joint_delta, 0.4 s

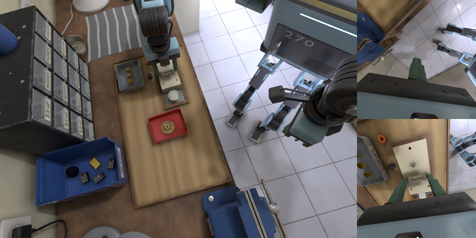R joints 115 77 -87 120 -88 92 -10, 411 -380 974, 1 0 -100, -80 60 -1, 57. L joints 129 23 -84 105 106 -98 -3, 426 55 1086, 0 0 -100, -100 -4 0, 0. Torso joints 427. Base. Camera 670 -50 1532, -22 -28 -93, -61 78 -9

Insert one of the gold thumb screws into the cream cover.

R500476518342497521367500 L500500500501500500500501 B500500500
